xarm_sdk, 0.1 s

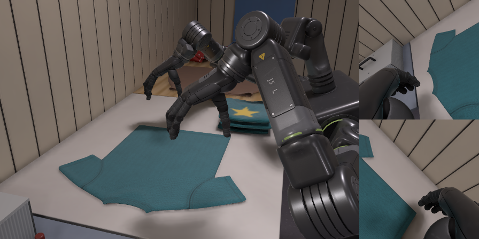R 598 -99 132, 0 0 -100, 100 -1 0, 92, tips 15 -7 124, 21 100 125, 4 101 125, -12 101 122, -28 100 104. L 461 309 195, 0 0 -100, -100 1 0, 92, tips 15 7 124, 21 -100 125, 4 -100 125, -12 -101 122, -28 -100 104. Base. Camera 437 944 479, 10 -92 -38, -99 -10 -1
right.set_servo_cartesian([598.4, -98.7, 132.1, -179.9, 0.1, 89.7])
right.set_gripper_position(813)
right.move_thumb(15.1, -6.7, 124.2)
right.move_index(21.0, 99.5, 125.5)
right.move_middle(4.0, 100.6, 125.3)
right.move_ring(-12.5, 101.2, 121.7)
right.move_little(-28.1, 100.2, 104.4)
left.set_servo_cartesian([461.3, 309.2, 195.0, 179.8, 0.2, -90.4])
left.set_gripper_position(812)
left.move_thumb(15.2, 6.7, 124.2)
left.move_index(21.0, -99.5, 125.5)
left.move_middle(4.0, -100.5, 125.3)
left.move_ring(-12.5, -100.9, 121.6)
left.move_little(-28.1, -100.3, 104.4)
base.move(0.0, 0.0, 0.0)

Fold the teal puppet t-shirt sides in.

right.set_servo_cartesian([605.5, -99.2, 124.9, -179.8, 0.1, 88.7])
right.set_gripper_position(634)
right.move_thumb(15.1, 5.3, 124.2)
right.move_index(21.0, 87.5, 125.5)
right.move_middle(4.0, 88.6, 125.3)
right.move_ring(-12.5, 89.2, 121.7)
right.move_little(-28.1, 95.3, 106.8)
left.set_servo_cartesian([488.3, 298.7, 184.6, 180.2, -0.1, -91.4])
left.set_gripper_position(628)
left.move_thumb(15.2, -6.3, 124.2)
left.move_index(21.0, -87.5, 125.5)
left.move_middle(4.1, -88.5, 125.3)
left.move_ring(-12.5, -88.9, 121.6)
left.move_little(-28.1, -95.3, 106.8)
